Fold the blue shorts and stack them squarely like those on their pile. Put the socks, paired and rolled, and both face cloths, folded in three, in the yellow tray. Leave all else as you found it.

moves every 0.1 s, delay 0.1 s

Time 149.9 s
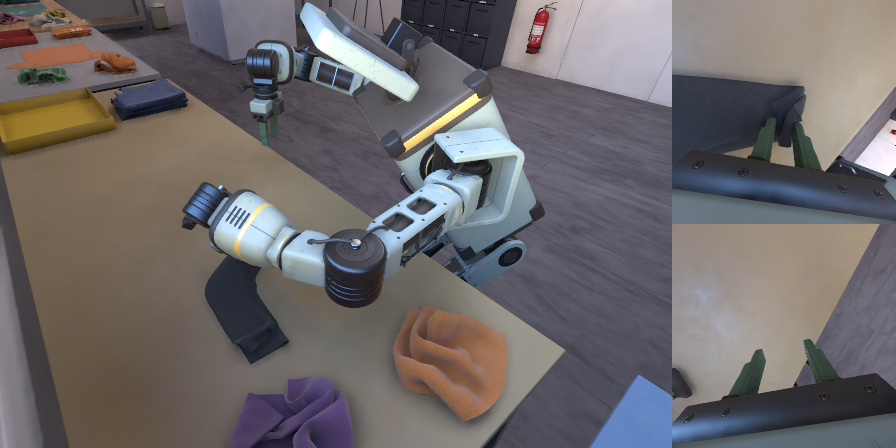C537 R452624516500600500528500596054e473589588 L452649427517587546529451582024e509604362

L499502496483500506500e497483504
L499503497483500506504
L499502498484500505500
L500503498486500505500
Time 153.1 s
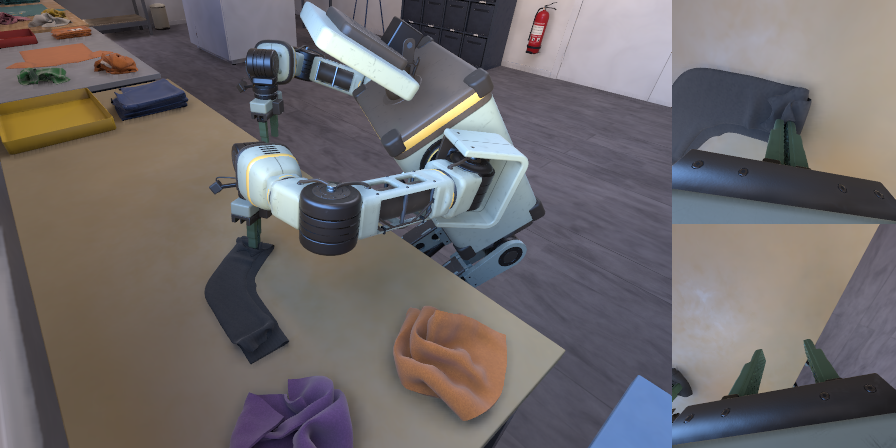C537 R452624516500600500528500596054e473588588 L453651429495599486533515593003e499589375

L500501500517500494500
L500501499516500494500
L500501500515500495508
L501500502510500497500
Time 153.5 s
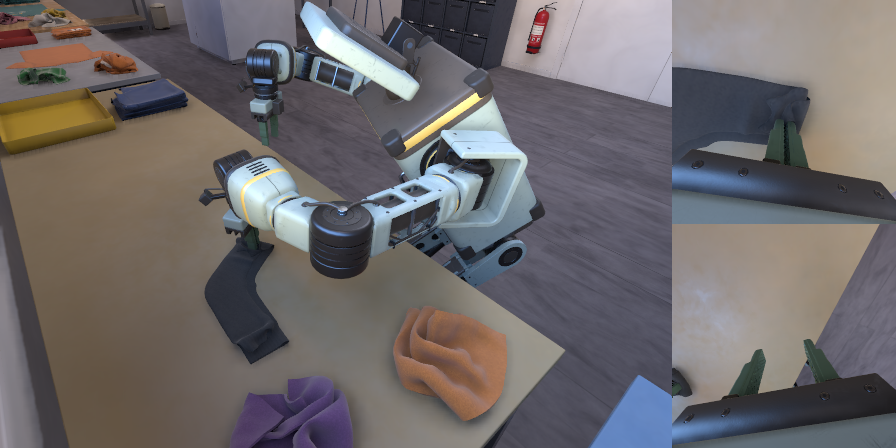C537 R452624516500600500528500596054e473588588 L453651429504599511533489594003e504594368

L501500504505500498514
L501499504
L502500504501500499508
L502499505
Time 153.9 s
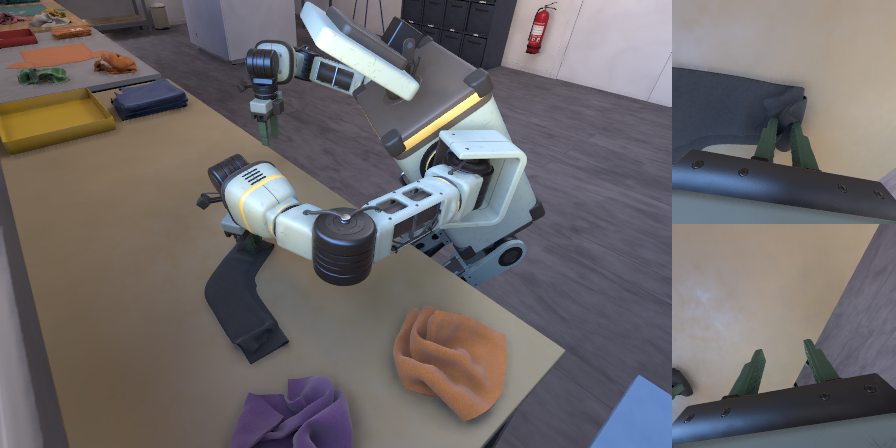C537 R452624516500600500528500596054e473588588 L453651430506598518533481593026e505596367

L502499505501500500509
L502499504
L501499503500500500500
L500500503494500502500
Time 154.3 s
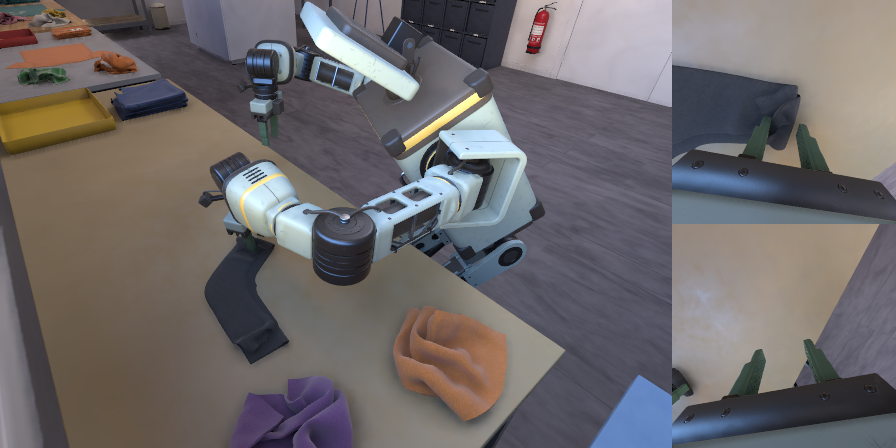C537 R452624516500600500528500596054e473588588 L454651432507598519533480592036e505596367

L500502501488500504500
L500503500485500505500
L500503500485500506500e490486515
L500503500485500506500
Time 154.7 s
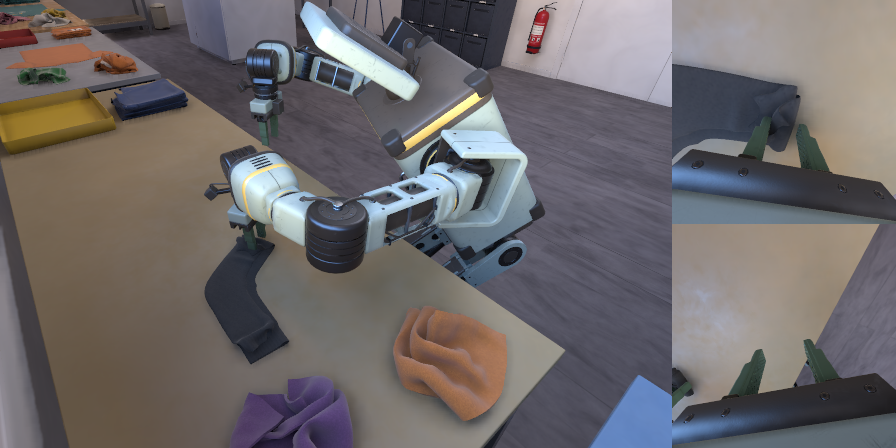C537 R452624516500600500528500596054e473588588 L454651432502600505533495594036e502594371

L500503500485500505500
L500503500484500505500
L500502499485500505500
L500501499491500504500
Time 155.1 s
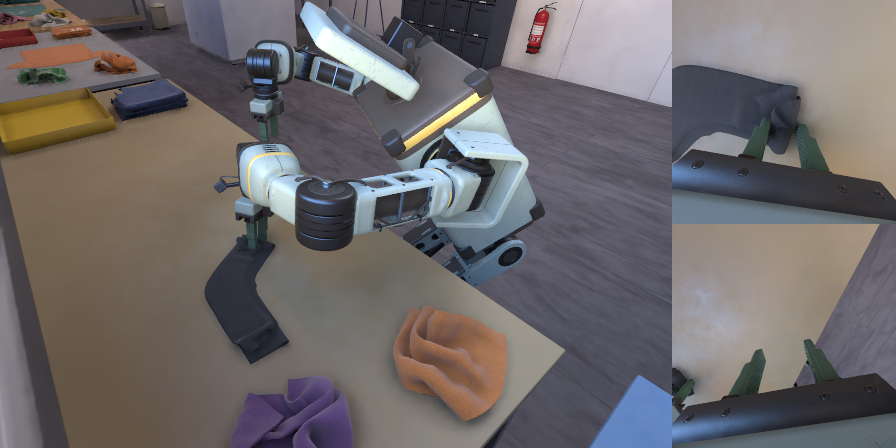C537 R452624516500600500528500596054e473588588 L454653432493597479533523592036e497589378

hold
hold
hold
L500503498498500500495
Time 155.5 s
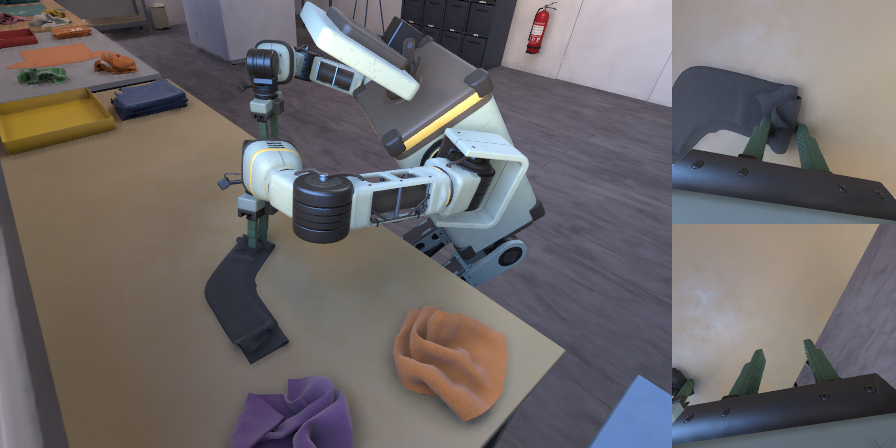C537 R452624516500600500528500596054e473588588 L454653432490596474532528591036e496587380

L499503497496500500490
L499503496495500501500
L498501495496500502495
L498502494495500502500
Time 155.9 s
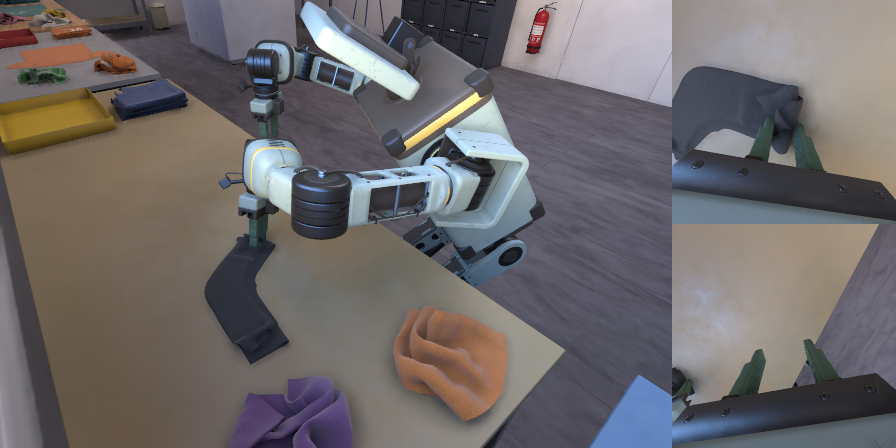C537 R453624516500600500528500596054e473588588 L454653432489595470532532589027e495587382

L499501496495500501496
L499501497495500501500
L499501497494500502497
L499501497494499503500
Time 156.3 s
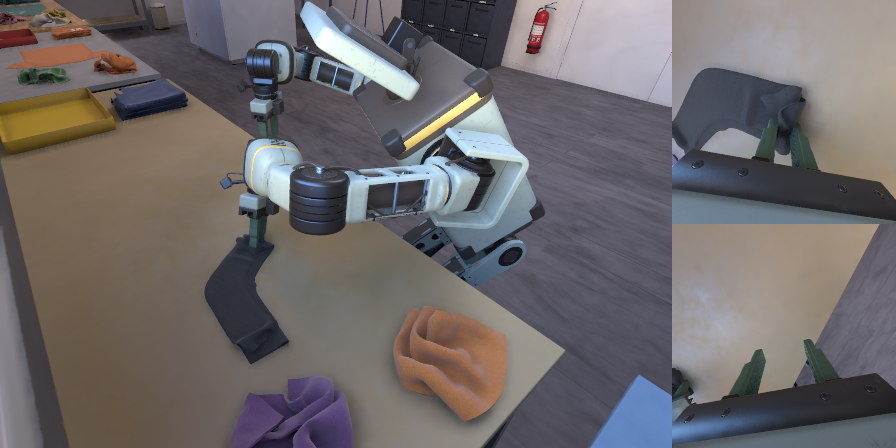C537 R452624516500600500528500596054e473588588 L453653431487592463531540586015e495586383

L499500498494499502492
L499501497494500502492
L499500498495500502500
L500499499497500501500
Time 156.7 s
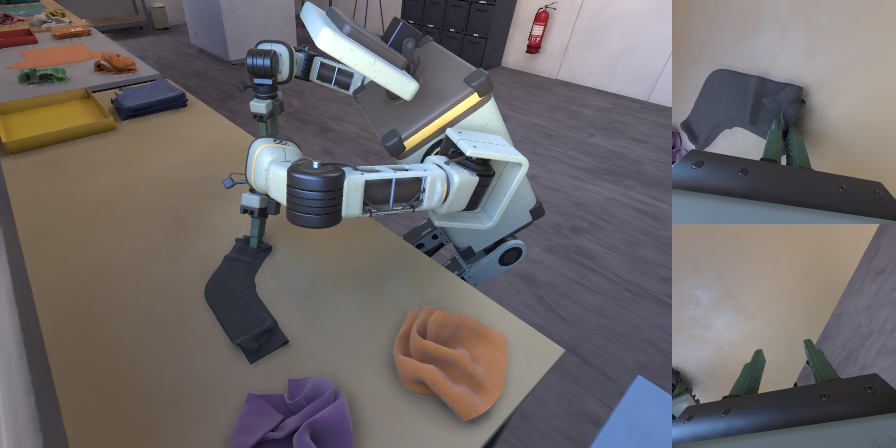C537 R452624516500600500528500596054e473588588 L453653429484588455529548583008e493585387

hold
hold
hold
L499497500505500498500
L499494499511500496500
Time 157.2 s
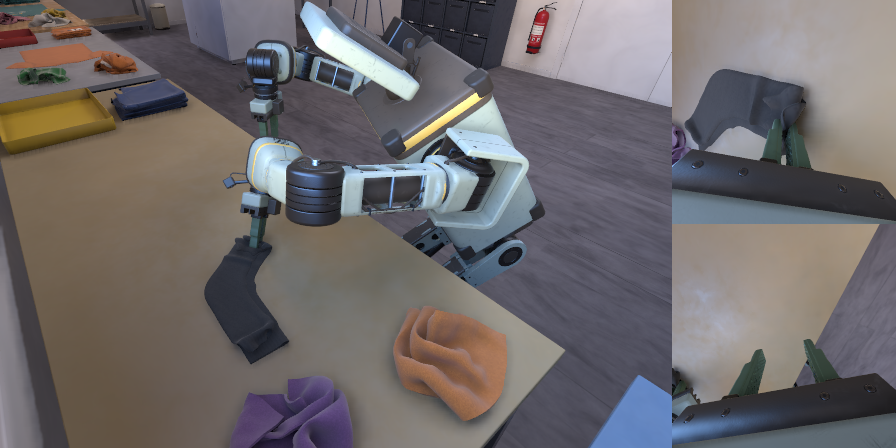C537 R452624516500600500528500596054e473588588 L453653429484587454529549582008e493585387

L500492499514500495500
L500490499514500495500
L500490499513500496500
L500490498513500496500
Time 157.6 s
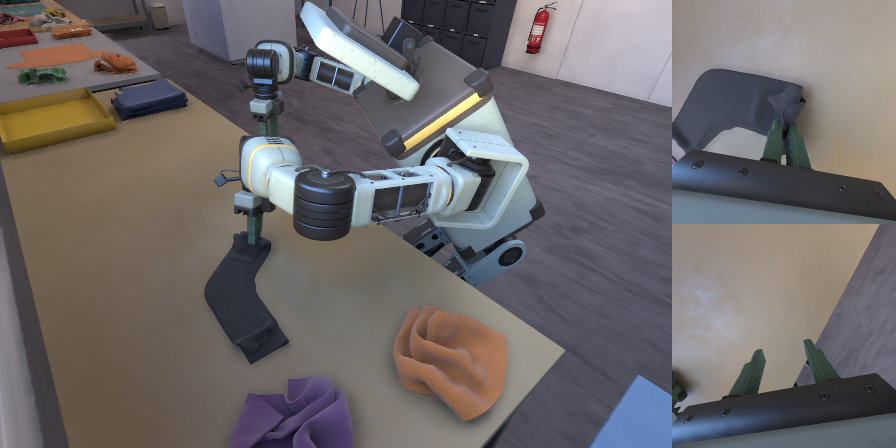C537 R452624516500600500528500596054e473588588 L453648429490595472532530590007e497585380

L499491498514501495500
L498492497515500494500
L498494497515500494500
L498495496516500495500e511505485
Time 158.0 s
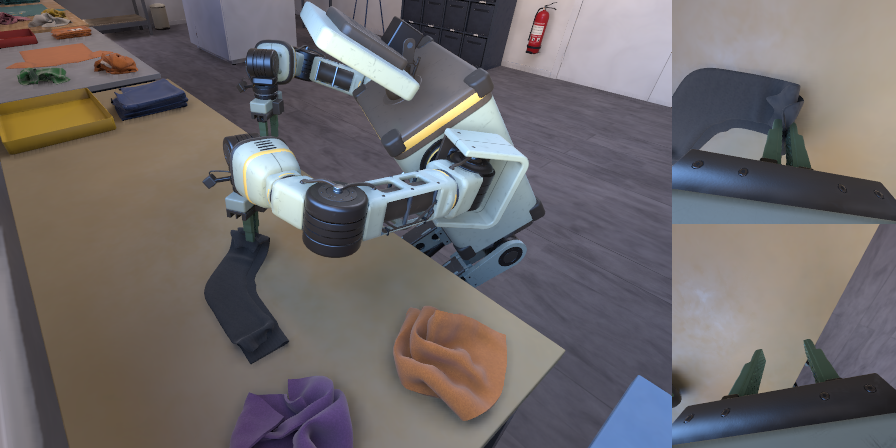C537 R452624516500600500528500596054e473588588 L452645428498600493533508594007e501587373

L498496494516500495500
L498496492517500494500
L498498491517500494500
L496497491517500494500
